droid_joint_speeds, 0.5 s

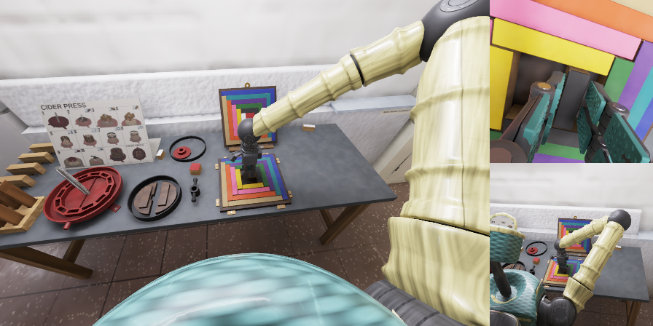R joints 124 29 42 121 -82 -50 -11, 624 -92 759, 8 0 -100, 100 0 8, 26. Torso joints 499. Base. Camera 130 -11 1347, 68 -9 -73, -13 -99 0

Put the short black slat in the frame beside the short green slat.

[0.05, -0.04, -0.08, 0.10, -0.55, 0.10, 0.45, 0.77, 0.000, 0.000, 0.000, 0.000]
